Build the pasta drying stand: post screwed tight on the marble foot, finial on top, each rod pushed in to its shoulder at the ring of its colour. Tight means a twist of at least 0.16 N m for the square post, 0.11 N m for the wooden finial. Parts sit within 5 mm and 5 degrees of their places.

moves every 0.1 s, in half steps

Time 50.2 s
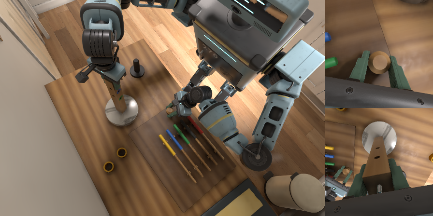C568 R466660335496600498418498557036e471625411 L521727333444582492486500599035e596676274

R503500500501580501500
R503500500501580501500
R506502500501580501500
R506502500501580501500
R504502501500580500500
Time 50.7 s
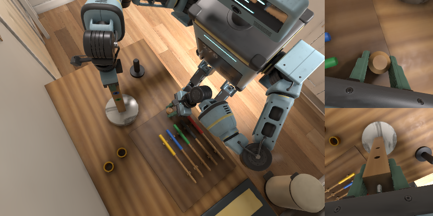C568 R466660335495600501479498598036e472623411 L521727333444582492486500599035e596676274

R503502500500580500500
R504502499500580500500
R504500499501580501500
R504500499501580501500
R503500500501580501500
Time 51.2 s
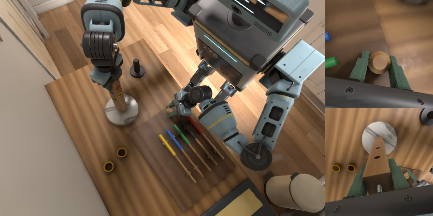C568 R465660336495600503552500586036e473622410 L521727333444582492486500599035e596676274

R503500500501580501500
R503500500503580500500
R504500499503570500500
R504500499501540499500
hold
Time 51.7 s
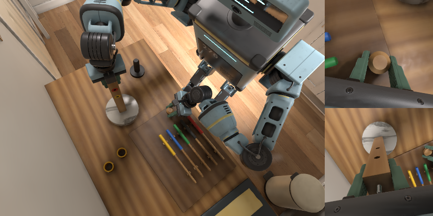C568 R466660336497600504592501539036e474620410 L521727333444582492486500599035e596676274

hold
R503500497501498499522
hold
hold
hold
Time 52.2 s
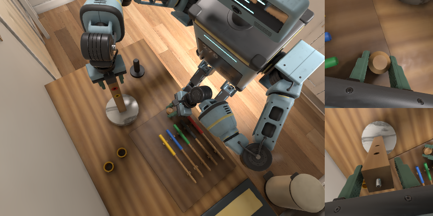C568 R466660336497600505592501539058e474620409 L521727333444582492486500599035e596676274

hold
R499500501500466500500 L500486500
R500500500497420500500 L500470500
R500500500497394500500 L499452499
R500500500497386500500 L500438497500502500500
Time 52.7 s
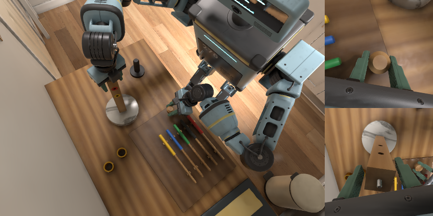C568 R466660336496600503563500578058e473622410 L521721333444582492486500599035e595673273

R499500499499386499500 L498424493500506500500e503448489
R499500499499386499500 L496418490500510500500e507440487
R500500497499386499500 L494414486500514500500e514440488
R501500499499386499500 L494412483500516500500e520442488
R500500500497386500500 L494410483499516499500e518444490
